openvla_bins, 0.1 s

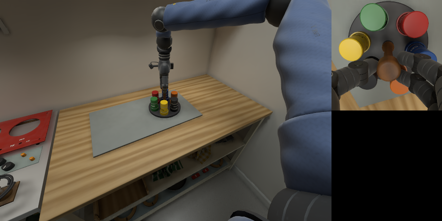R -8 -138 804, 0 77 64, -6 -63 77, 26, tips 0 -24 176, 15 24 177, -15 24 178. Base. Camera 1434, 0 -77 -64

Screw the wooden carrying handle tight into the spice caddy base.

128 128 128 128 121 122 52 128 127 128 128 129 128 128 130 128 128 128 128
